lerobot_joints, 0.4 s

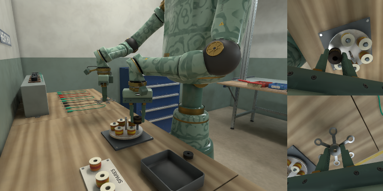R joints 44 26 -72 84 78 -97 89, 418 -137 111, 1 0 -100, -10 -100 0, 27. L joints 20 24 -61 100 62 -107 -10, 301 106 75, 0 0 -100, 98 -22 0, 32. Torso joints 511. Base. Camera 437 715 320, -25 -94 -23, -97 25 1
{"right_j1.pos": 44.3, "right_j2.pos": 25.9, "right_j3.pos": -71.8, "right_j4.pos": 84.1, "right_j5.pos": 78.1, "right_j6.pos": -96.6, "right_j7.pos": 89.5, "right_grip.pos": 25, "left_j1.pos": 20.4, "left_j2.pos": 24.0, "left_j3.pos": -60.6, "left_j4.pos": 99.8, "left_j5.pos": 62.2, "left_j6.pos": -106.9, "left_j7.pos": -10.0, "left_grip.pos": 29, "t1.pos": 511.0, "forward.pos": 0.0, "left.pos": 0.0, "turn_left.pos": 0.0}

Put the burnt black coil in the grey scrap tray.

{"right_j1.pos": 44.3, "right_j2.pos": 25.9, "right_j3.pos": -71.8, "right_j4.pos": 84.2, "right_j5.pos": 78.1, "right_j6.pos": -96.7, "right_j7.pos": 89.6, "right_grip.pos": 0, "left_j1.pos": 21.7, "left_j2.pos": 25.0, "left_j3.pos": -59.5, "left_j4.pos": 106.0, "left_j5.pos": 68.4, "left_j6.pos": -115.3, "left_j7.pos": -4.0, "left_grip.pos": 0, "t1.pos": 511.0, "forward.pos": 0.0, "left.pos": 0.0, "turn_left.pos": 0.0}
